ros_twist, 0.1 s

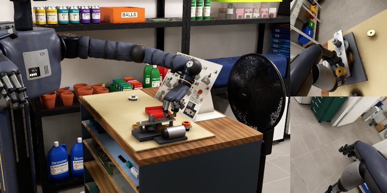R 454 -353 306, 0 0 -100, 100 0 0, 96, tips 15 -12 123, 21 106 124, 4 106 125, -13 107 122, -28 104 102. L 586 307 93, -1 1 -100, 28 96 1, 17, tips 14 -31 124, 25 -62 125, 5 -63 124, -10 -43 56, -22 -42 51. Base. Camera 1283 -883 590, -55 78 -29, 82 58 0

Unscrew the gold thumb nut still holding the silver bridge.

right_twist: {linear: {x: 0.000, y: 0.000, z: 0.000}, angular: {x: 0.00, y: 0.00, z: 0.00}}
right_gripper: {position: 0.096}
right_thumb: {thumb_x: 0.000, thumb_y: 0.000, thumb_z: 0.000}
right_index: {index_x: 0.000, index_y: 0.000, index_z: 0.000}
right_middle: {middle_x: 0.000, middle_y: 0.000, middle_z: 0.000}
right_ring: {ring_x: 0.000, ring_y: 0.000, ring_z: 0.000}
right_little: {little_x: 0.000, little_y: 0.000, little_z: 0.000}
left_twist: {linear: {x: 0.000, y: 0.000, z: 0.000}, angular: {x: 0.00, y: 0.00, z: 0.00}}
left_gripper: {position: 0.002}
left_thumb: {thumb_x: 0.000, thumb_y: 0.000, thumb_z: 0.000}
left_index: {index_x: 0.000, index_y: 0.000, index_z: 0.000}
left_middle: {middle_x: 0.000, middle_y: 0.000, middle_z: 0.000}
left_ring: {ring_x: 0.000, ring_y: 0.000, ring_z: 0.000}
left_little: {little_x: 0.000, little_y: 0.000, little_z: 0.000}
cmd_vel: {linear: {x: 0.000, y: 0.000}, angular: {z: 0.00}}
